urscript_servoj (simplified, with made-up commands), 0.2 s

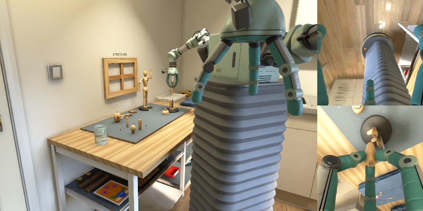R joints 57 128 -99 83 -82 70 -139, -4 -739 230, 1 0 -100, -41 -91 0, 17, tips 0 -15 146, 15 9 146, -14 8 146. L joints 121 66 -105 88 -126 131 -52, 453 473 407, 0 1 -100, 91 -42 -1, 142, tips 0 82 147, 71 -41 147, -71 -41 147. Torso joints 485. Base. Camera 722 735 475, -37 -90 -24, -92 38 0
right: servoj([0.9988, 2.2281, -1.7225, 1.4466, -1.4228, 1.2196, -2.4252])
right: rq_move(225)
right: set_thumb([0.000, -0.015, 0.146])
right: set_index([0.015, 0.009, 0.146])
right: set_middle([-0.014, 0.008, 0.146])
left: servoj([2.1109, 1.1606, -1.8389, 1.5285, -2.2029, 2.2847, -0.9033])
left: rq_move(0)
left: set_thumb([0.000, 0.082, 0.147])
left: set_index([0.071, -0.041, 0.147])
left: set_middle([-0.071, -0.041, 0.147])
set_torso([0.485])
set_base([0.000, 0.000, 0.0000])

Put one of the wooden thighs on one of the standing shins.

right: servoj([1.0504, 2.1569, -1.8032, 1.3691, -1.4116, 1.1755, -2.4325])
right: rq_move(252)
right: set_thumb([0.000, -0.006, 0.141])
right: set_index([0.002, 0.001, 0.139])
right: set_middle([-0.001, 0.001, 0.139])
left: servoj([2.1113, 1.1614, -1.8390, 1.5290, -2.2033, 2.2845, -0.9038])
set_base([0.000, 0.000, 0.0002])
